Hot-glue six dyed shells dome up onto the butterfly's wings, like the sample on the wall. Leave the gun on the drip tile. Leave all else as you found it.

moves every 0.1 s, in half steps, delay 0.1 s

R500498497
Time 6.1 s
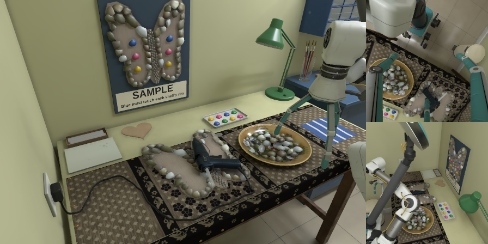C531 R591605399500600500410500456175t500404700i583548700m417548700e639563470

R500490497t500506500i495497500m505497500
R500478497t500512500i490494500m510494500e496504499
R501464498t500511500i490494500m510494500e494502495
R501454498t500511500i491495500m509495500e488508492
R501452498t500511500i490495500m510495500e485510490
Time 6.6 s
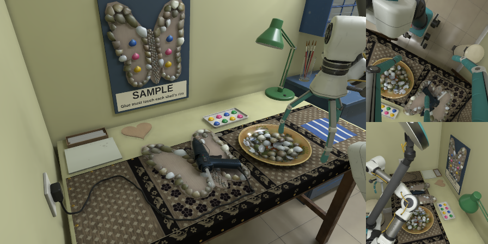C531 R591602399500600500410500456153t500417700i572541700m428541700e639562469

R500458497t500511500i491495500m509495500e482512490
R500472497t500511500i491495500m509495500e484514494
R500484497t500511500i491494500m509494500e491508498
R501492498t500511500i491494500m509494500
Rt500511500i490494500m510494500
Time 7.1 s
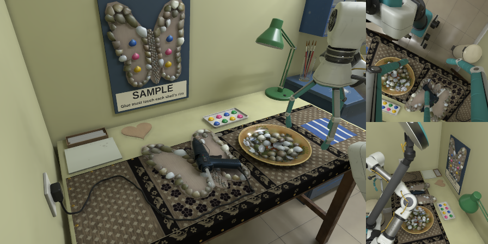C531 R591596398500600500410500456117t500436700i557532700m444532700e636564466

Rt500511500i490495500m510495500
Rt500511500i490495500m510495500
Rt500512500i490494500m510494500
Rt500512500i490494500m510494500
R501498496t500512500i490494500m510494500
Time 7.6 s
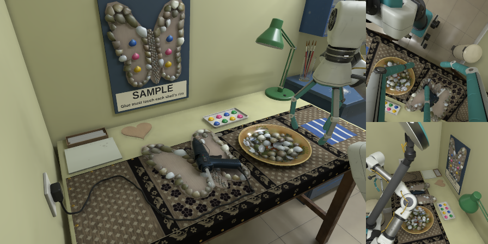C531 R591595399500600500410500456079t500456700i540523700m460523700e636564466

Rt500512500i489494500m511494500
Rt500513500i489494500m511494500
Rt500512500i489494500m511494500
Rt500506500i495497500m505497500
Rt500503500i495497500m505497500
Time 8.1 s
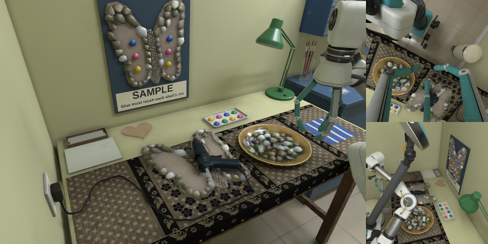C531 R591595398500600500410500456039t500476700i523514700m477514700e636563466

Rt500504499i495497499m505497499
Rt500501500i497498500m503498500
R501492496t500499500e500500503
R502482494502500501500e501490498
R504470493e505478494
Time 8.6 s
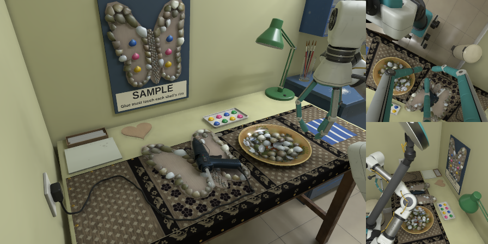C531 R591595398500600500410500456031t500478700i519511700m481511700e636563466

R504458493e509466492
R504448493502500501500e515456489
R502438494e517448486
R502436494e519446484
R501438496e517448486
